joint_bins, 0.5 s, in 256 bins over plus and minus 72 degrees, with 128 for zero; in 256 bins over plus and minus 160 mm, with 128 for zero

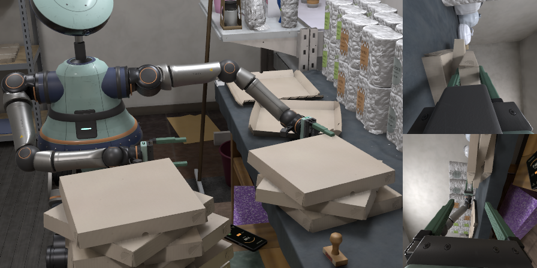R joints 55 -5 -81 79 -63 11 27, 354 322 106, 0 100 -1, 0 -1 -100, 76. L joints 40 97 -97 55 85 51 128, 351 822 103, 92 39 -1, 1 1 100, 39. Torso joints 214. Camera 2247 164 979, -91 11 -39, 13 99 -3

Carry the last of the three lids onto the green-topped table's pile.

130 128 126 128 136 126 122 241 129 139 126 152 136 129 113 100 128
